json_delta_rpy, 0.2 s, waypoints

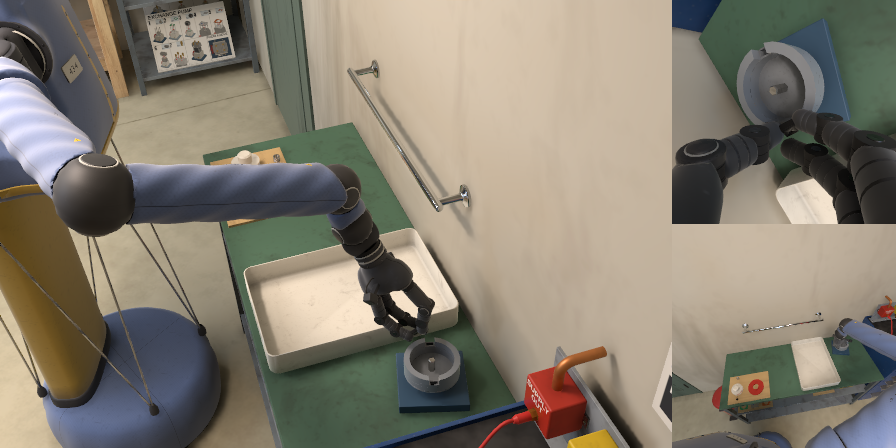R 873 -553 131, 42 -18 -89, -81 37 -46, 2, tips 0 -12 177, 15 17 179, -15 8 177. Base. Camera 784 -1606 1281, -4 77 -64, 100 -1 -7

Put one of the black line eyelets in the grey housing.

{"arm": {"position": {"x": 1.9, "y": 3.7, "z": -1.6}, "rotation": {"roll": -11.0, "pitch": 3.5, "yaw": 4.7}, "grip": 0.00, "thumb": {"thumb_x": 0.0, "thumb_y": 5.2, "thumb_z": -2.2}, "index": {"index_x": 0.0, "index_y": -7.0, "index_z": -2.2}, "middle": {"middle_x": 0.0, "middle_y": 0.1, "middle_z": 0.0}}}
